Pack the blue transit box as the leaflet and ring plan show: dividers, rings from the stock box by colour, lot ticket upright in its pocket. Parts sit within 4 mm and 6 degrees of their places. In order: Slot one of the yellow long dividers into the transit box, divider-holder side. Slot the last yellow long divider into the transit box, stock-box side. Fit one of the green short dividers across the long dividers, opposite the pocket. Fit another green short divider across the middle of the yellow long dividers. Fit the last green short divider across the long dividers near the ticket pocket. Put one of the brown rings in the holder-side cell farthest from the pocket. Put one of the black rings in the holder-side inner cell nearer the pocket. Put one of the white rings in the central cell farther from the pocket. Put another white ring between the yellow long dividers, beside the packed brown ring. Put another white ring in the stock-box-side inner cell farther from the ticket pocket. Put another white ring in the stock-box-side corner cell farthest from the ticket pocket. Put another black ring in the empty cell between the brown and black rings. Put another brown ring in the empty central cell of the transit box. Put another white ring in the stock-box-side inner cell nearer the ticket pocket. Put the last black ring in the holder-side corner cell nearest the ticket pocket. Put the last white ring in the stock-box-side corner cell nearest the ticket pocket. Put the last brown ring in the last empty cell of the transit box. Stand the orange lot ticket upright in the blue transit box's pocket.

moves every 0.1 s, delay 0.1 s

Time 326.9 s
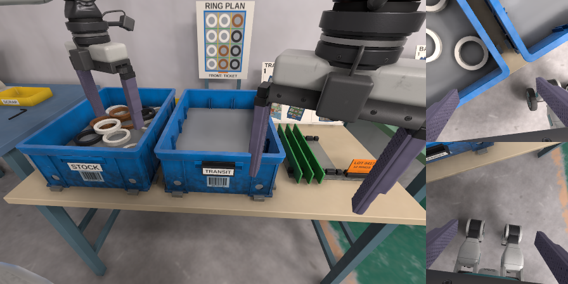C536 R529553295500600500589500454128e588510254 L438558353500600500589500454128e393497292

hold
R500497500 L500497500
R500491500e500491500 L500491500e500491500
R500483500e500482500 L500483500e500482500
R500477500e500477500 L500476500e500478500
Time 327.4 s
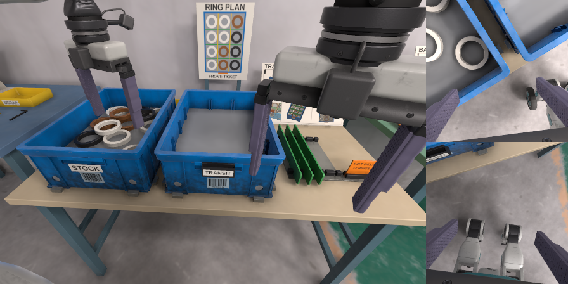C536 R529552294500600500589500454128e587509254 L438558353500600500589500454128e393497292

R500475500e499477500 L500475500e501477500
R500475500e499478500 L500476500e501478500
R500478500e500479500 L500478500e500479500
R500480500e500479500 L500480500e500479500
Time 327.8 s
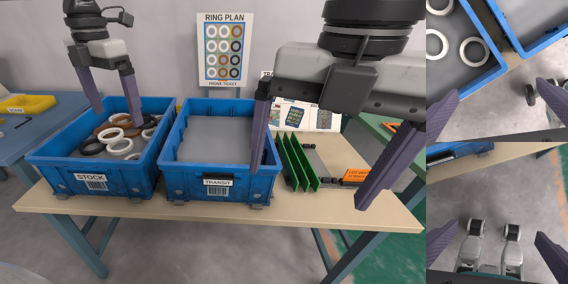C536 R529551295500600500589500454128e587509254 L438556353500600500589500454128e393497292

R500484500e501481500 L500484500e499481500
R500492500e502488500 L500491500e499487501
L500498500
R500500500
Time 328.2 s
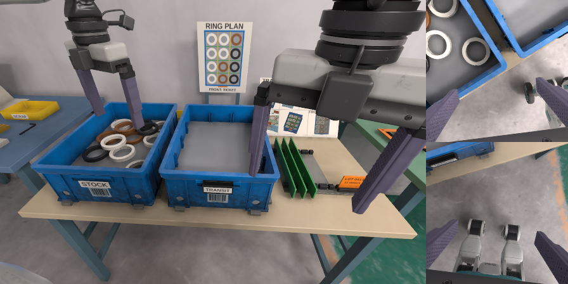C536 R529553295500600500589500454128e587510254 L438558353500600500589500454128e393497293

hold
hold
hold
B504500498
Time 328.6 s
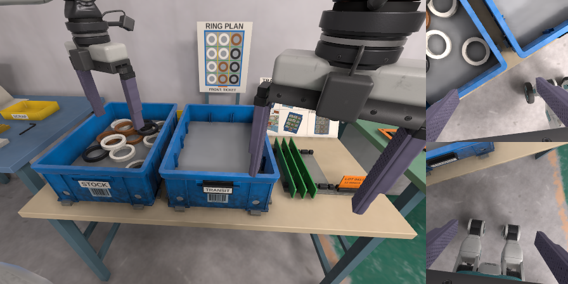C536 R529553294500600500589500454128e588510254 L438558353500600500589500454128e393497292

B512500492
B523500484
B533499477
L502501502 B543499471
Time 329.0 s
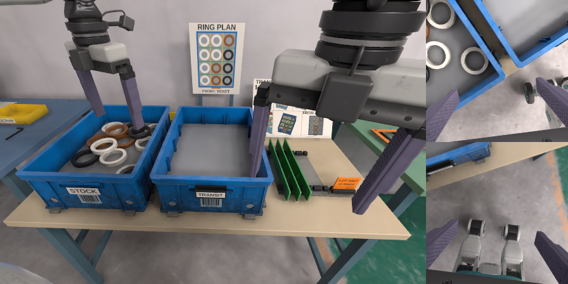C536 R529553295500600500589500454128e588510254 L438558353500600500589500454128e393497293

B551498465
B557498461
R502501501 B562498458
R501500500 B565498456
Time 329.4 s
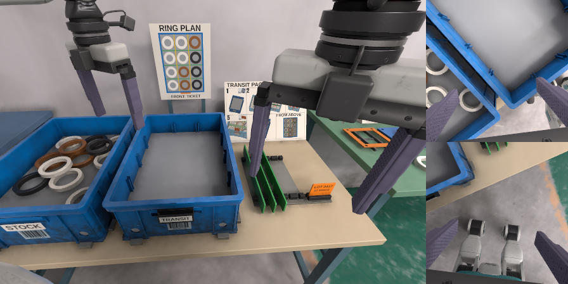C536 R529553294500600500589500454128e585510252 L438558353500600500589500454128e390497288

B566497454
B565497455
B563497457
B559498460
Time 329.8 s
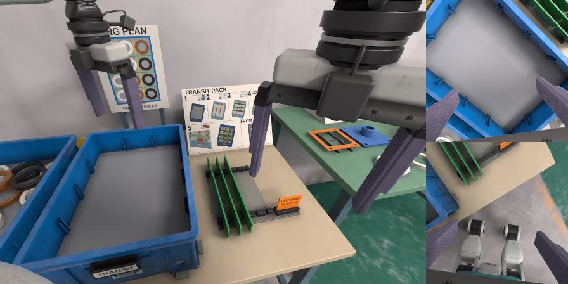C536 R529553294500600500589500454128e588510254 L438558353500600500589500454128e393497292

B553498464
B545498469
B536499474
B526500481
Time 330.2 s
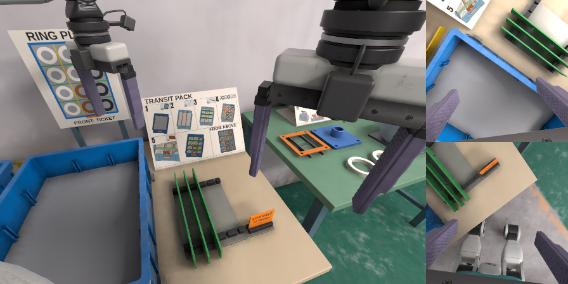C536 R529553294500600500589500454128e586510253 L438558353500600500589500454128e391497290

B516500489
L498499498 B506500495
B501500493
B501500483
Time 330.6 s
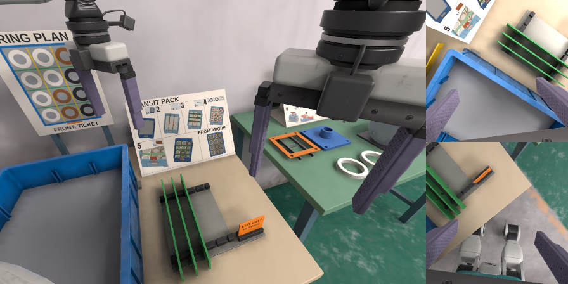C536 R529553294500600500589500454128e587510254 L438558352500600500589500454128e393497292

B502500470
L502501502 B503500459
L502500501 B504500449
B505500441
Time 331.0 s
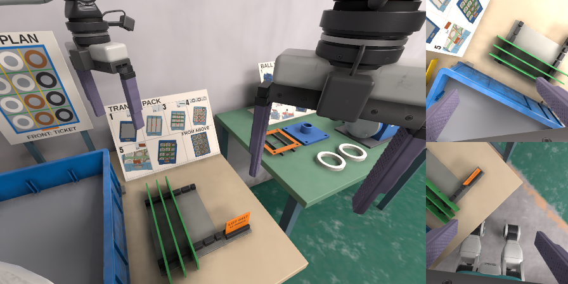C536 R529553294500600500589500454128e588510254 L438558353500600500589500454128e393497292

R501500500 B506500434
L501500500 B506500429
B506499425
B505499423
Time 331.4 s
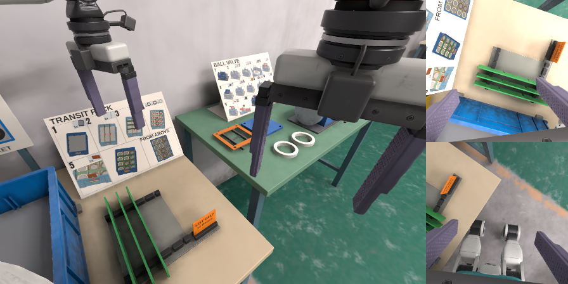C536 R529553294500600500589500454128e586510256 L438558353500600500589500454128e391497290

B505500423
B505500425
B505500429
B505499435
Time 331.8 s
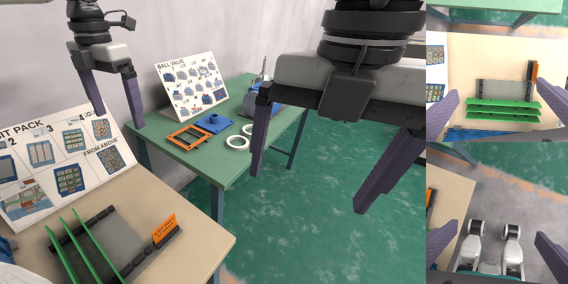C536 R529553294500600500589500454128e586510256 L438558353500600500589500454128e391497290

B505500442
B504500451
L499500500 B503500461
B502500472
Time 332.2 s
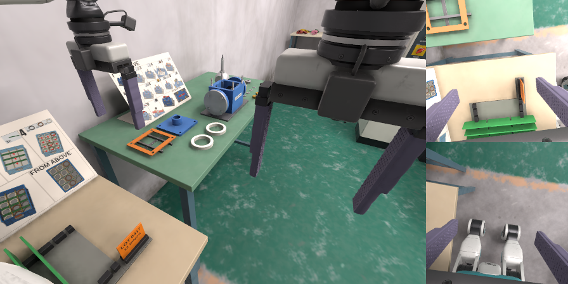C536 R529553294500600500589500454128e587510255 L438558353500600500589500454128e392497291

L499500499 B501500483
R498500500 L498501500
L498500500
hold
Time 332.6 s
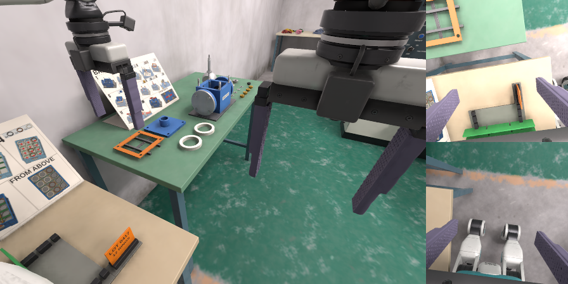C536 R529553294500600500589500454128e588510254 L438558353500600500589500454128e393497293

hold
hold
B499500500
B493500500
B484500499
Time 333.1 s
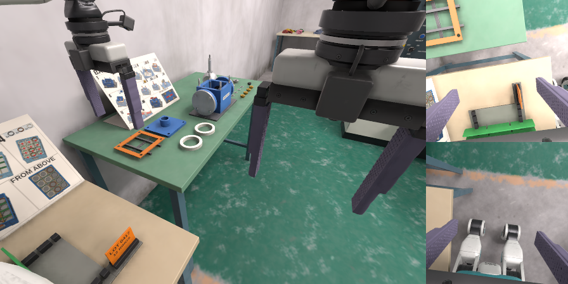C536 R529553294500600500589500454128e587510254 L438558353500600500589500454128e393497292

B473500499
B463500499
B454500498
B447500498
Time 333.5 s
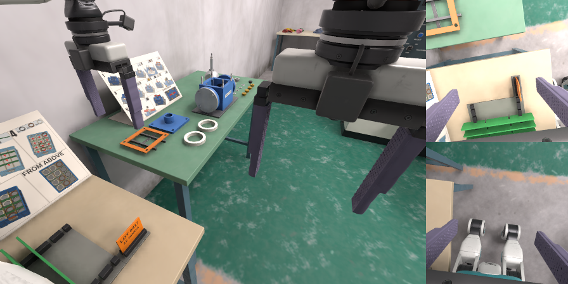C536 R529553294500600500589500454128e587510254 L438558353500600500589500454128e393497292

B442500498
B438500498
B434500497
B433500497
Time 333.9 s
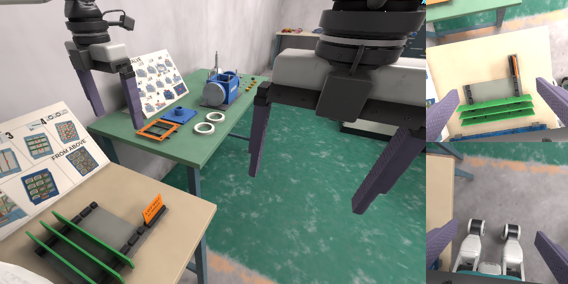C536 R529553294500600500589500454128e587510254 L438558353500600500589500454128e393497292

B433501497
B435501498
B439500498
B445500498
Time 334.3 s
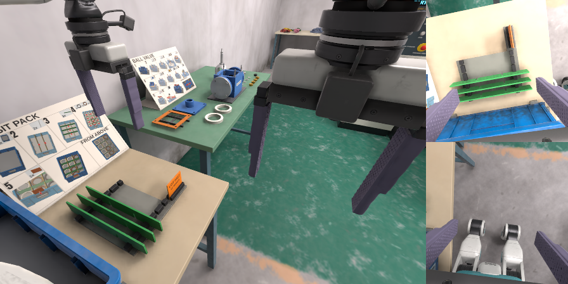C536 R529553294500600500589500454128e588510254 L438558353500600500589500454128e393497293

B451500498
B458500498
B467500499
B476500499
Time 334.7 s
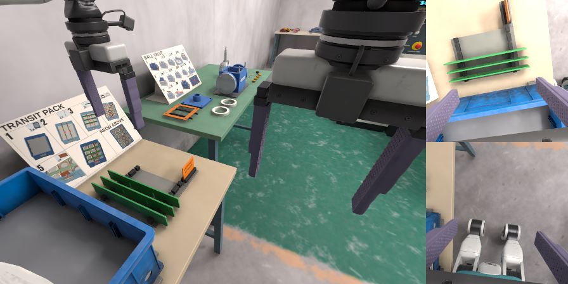C536 R529553294500600500589500454128e587510252 L438558353500600500589500454128e392497291

B487500499
B494500503
B493500516
B485499534
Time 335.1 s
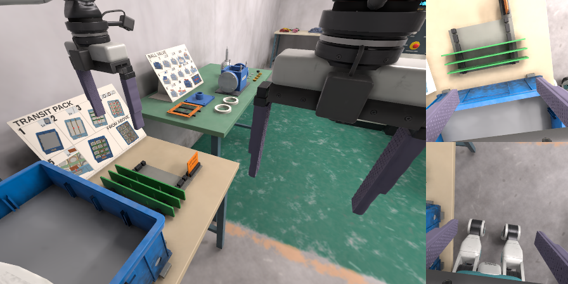C536 R529553294500600500589500454128e587510254 L438558353500600500589500454128e393497293

R497499499 L497499498 B476499549
B471499556
B472499554
B478499544
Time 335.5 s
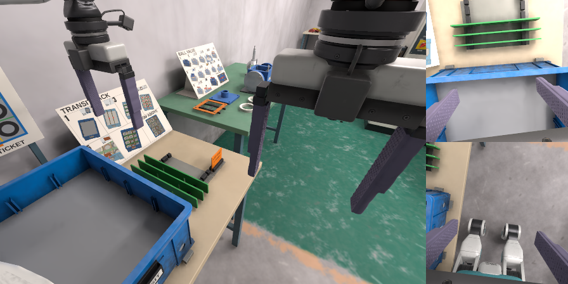C536 R529553295500600500589500454128e585510255 L438558353500600500589500454128e390497289

B487499527
hold
R502501501 L502501502
hold
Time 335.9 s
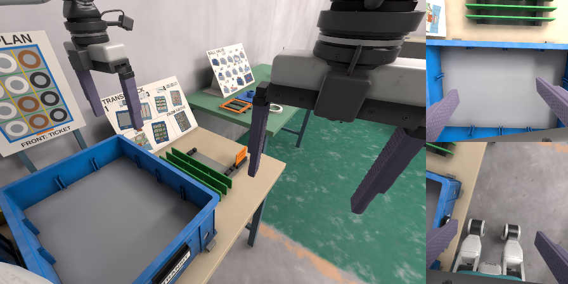C536 R529553295500600500589500454128e587510254 L438558353500600500589500454128e393497293

R500500499
hold
hold
L501500500
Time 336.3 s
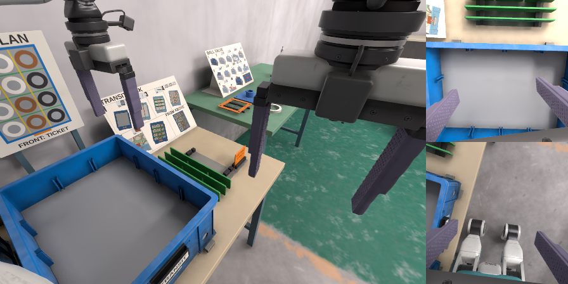C536 R529553294500600500589500454128e587510254 L438558353500600500589500454128e393497293

hold
hold
L490505501500501500460
L478511502500501500460
L465517503500502500460
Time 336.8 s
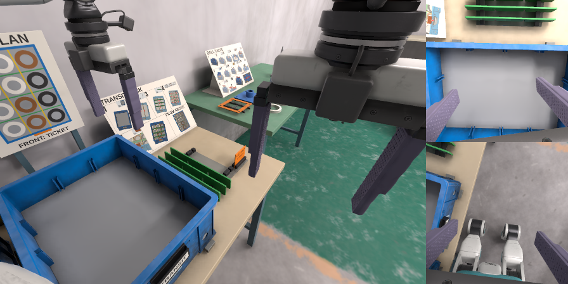C536 R529553294500600500589500454128e587510254 L436559353500600500588500453128e392498292

L457520503500502500500
L453522504500502500460
L452522504500503501460
L451523504500503501460
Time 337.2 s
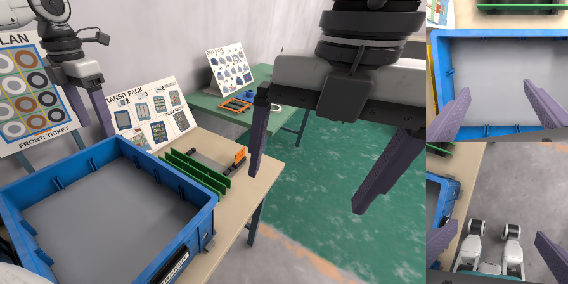C536 R529553294500600500589500454128e588510254 L419567354501600500587499451088e382510289

L451523504500503501460e484534492
L452523504500503501476e489521491
L452522504e493507491
L452522503500502502500
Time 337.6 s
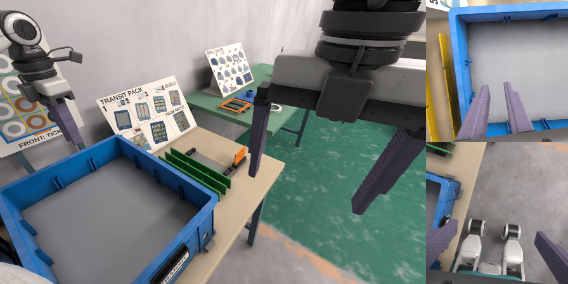C536 R529553294500600500589500454128e588510254 L398577356501600500585499447024e375524285

L451522503500503502500
L451523504500503501500
L453524504500502501500
L456528504500502501500
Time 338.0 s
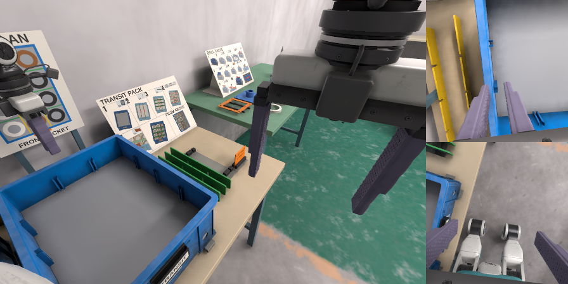C536 R529553294500600500589500454128e587510254 L377587357501600500582499443024e373525283

L459533504501502501500
L463538504501502501500
L468542503500502501500
L475545503
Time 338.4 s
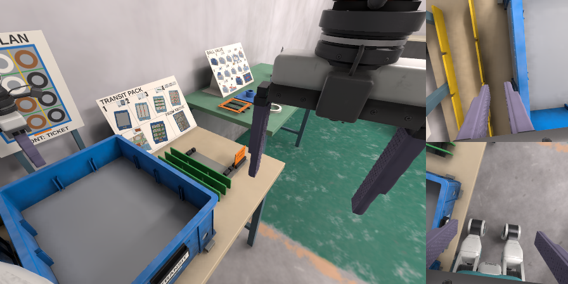C536 R529553294500600500589500454128e587510254 L361599358501600500581499441024e374531285

L481545503501501501500
L486536502
L491525501
L496512501500500501500
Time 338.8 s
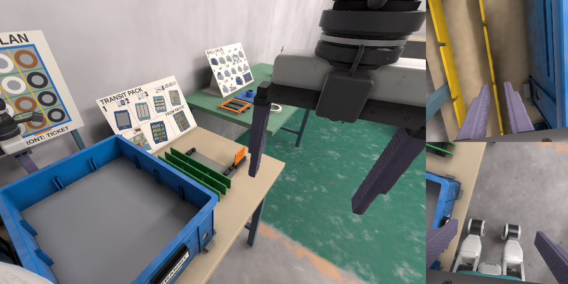C536 R529553294500600500589500454128e588510254 L351618359501600500579499439024e376542289

L498504500
hold
hold
L500510501
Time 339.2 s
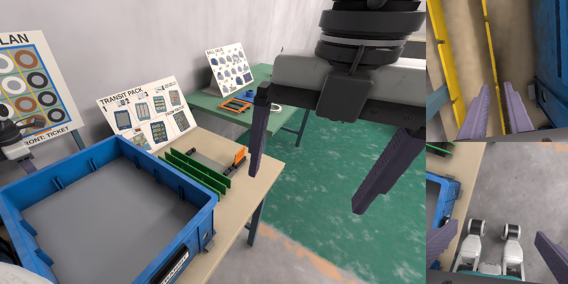C536 R529553294500600500589500454128e587510254 L349623359500600500579500439024e376544290

L500520501
L500524501
L499521500
L500512501
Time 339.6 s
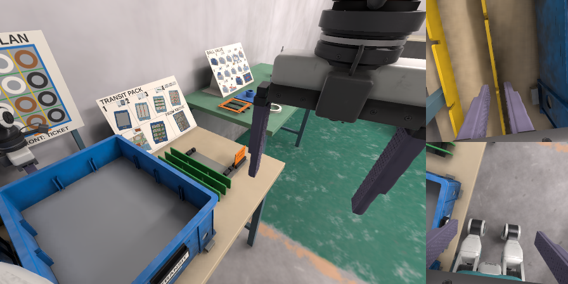C536 R529553294500600500589500454128e587510254 L349630360500600500579500439024e378548292

L500504500
hold
hold
L500500500500500500476
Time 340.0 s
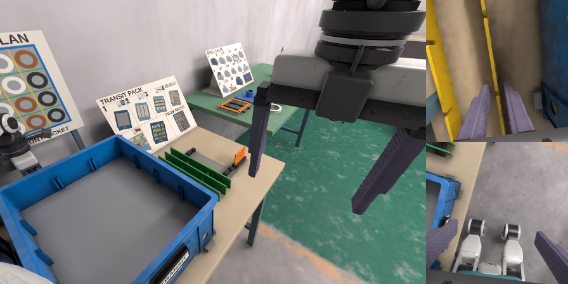C536 R529553294500600500589500454128e587510254 L349633360500600500579500439024e378550292

hold
hold
hold
hold
hold
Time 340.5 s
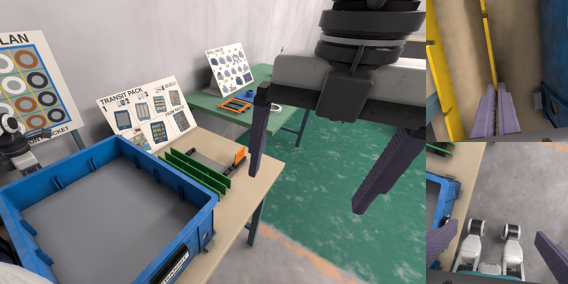C536 R529553294500600500589500454128e587510254 L349633360500600500579500439004e378550292

L500498500
L501488500500501500500
L503474499500502500500
L506460498500503500500
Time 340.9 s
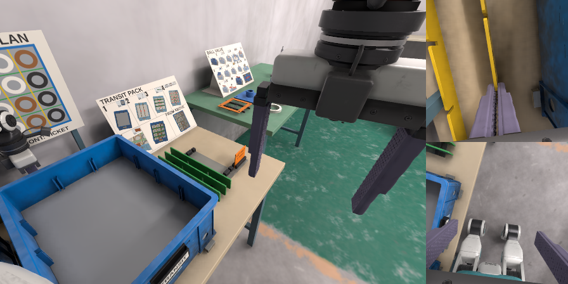C536 R529553294500600500589500454128e588510254 L349629360500600500579500438004e378549292

L509451498500504499500
L510446497500505499500
L510446497500505499500
L511446497500505499500
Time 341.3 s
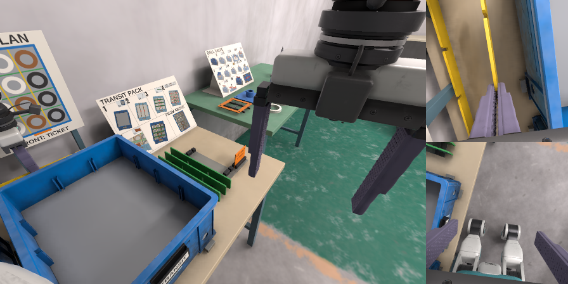C536 R529553294500600500589500454128e587510254 L352611359499600500575501434004e374535287

L511448497500506500500
L514457497500507500500
L518468496499509500500
L525483494499514499500
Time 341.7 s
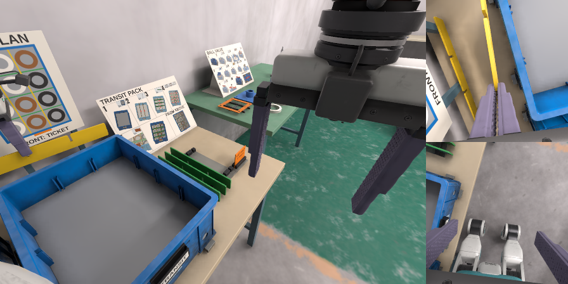C536 R529553294500600500589500454128e587510254 L359587358499600501568501426004e373527284

L531494492500517499500
L535499491500518499500
L536500490500519500500
L536501491500519500500
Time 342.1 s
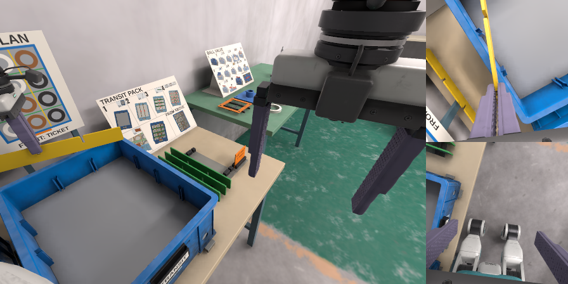C536 R529553294500600500589500454128e587510254 L372584354499600500547501411004e372522280

L536500491500519499500
L536500492500519499500
L536501491499519499500
L536501491499518499500
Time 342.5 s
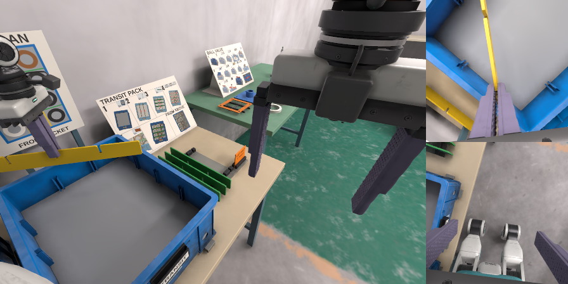C536 R529553294500600500589500454128e587510254 L388585350499600501519501402004e372520277

L536502492500518499500
L536502492500519499500
L536502491500519500500
L536503491500519500500
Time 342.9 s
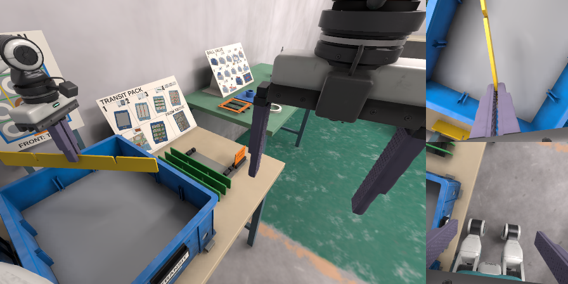C536 R529553294500600500589500454128e587510254 L404585347500600500490500400004e372522278

L536503491500519499500
L536503491499519499500
L536503492499519500500
L535504492500518500500
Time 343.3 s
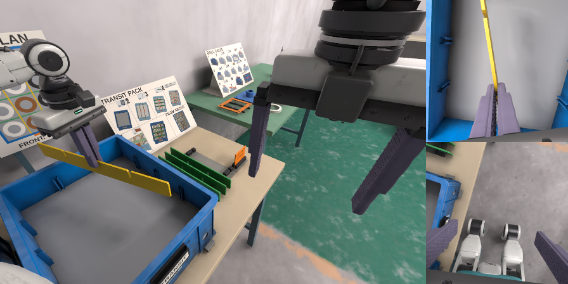C536 R529553294500600500589500454128e587510254 L418586343500600500465500406004e373530284

L533503492500517500500
L527502493500514500500
L519502496500510500500e511518513
L510501498e505505506
